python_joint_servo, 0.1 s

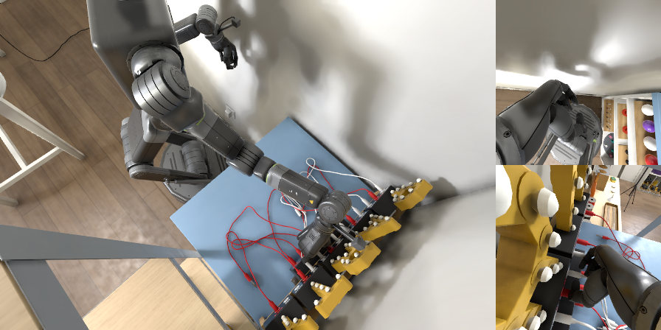R joints 30 16 48 78 -44 -96 110, 320 -669 106, 31 -31 -90, -92 -33 -20, 14, tips 18 26 106, 17 68 108, 7 43 74, -10 41 65, -22 39 58. L joints -16 12 -18 141 5 -100 89, 261 114 110, 3 -64 -77, -54 -66 53, 8, tips 18 -31 106, 18 -63 108, 7 -44 74, -10 -41 66, -21 -39 60. Torso joints 361. Base. Camera 77 -608 940, 13 33 -94, 95 -30 3
right.servo_j([0.521, 0.281, 0.845, 1.363, -0.764, -1.682, 1.918])
right.gripper.move(0.014)
right.move_thumb(0.018, 0.026, 0.106)
right.move_index(0.017, 0.068, 0.108)
right.move_middle(0.007, 0.043, 0.074)
right.move_ring(-0.010, 0.041, 0.065)
right.move_little(-0.022, 0.039, 0.058)
left.servo_j([-0.272, 0.209, -0.314, 2.455, 0.084, -1.750, 1.548])
left.gripper.move(0.008)
left.move_thumb(0.018, -0.031, 0.106)
left.move_index(0.018, -0.063, 0.108)
left.move_middle(0.007, -0.044, 0.074)
left.move_ring(-0.010, -0.041, 0.066)
left.move_little(-0.021, -0.039, 0.060)
torso.move(0.361)
base.move(0.000, 0.000, 0.000)

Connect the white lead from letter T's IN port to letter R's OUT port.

right.servo_j([0.471, 0.239, 0.831, 1.503, -0.769, -1.730, 1.844])
right.gripper.move(0.012)
right.move_thumb(0.017, 0.028, 0.106)
right.move_index(0.017, 0.067, 0.108)
right.move_middle(0.007, 0.044, 0.073)
right.move_ring(-0.010, 0.041, 0.066)
right.move_little(-0.022, 0.040, 0.060)
left.servo_j([-0.273, 0.210, -0.313, 2.455, 0.086, -1.749, 1.547])
left.move_index(0.018, -0.064, 0.108)
left.move_middle(0.007, -0.043, 0.074)
left.move_ring(-0.010, -0.040, 0.065)
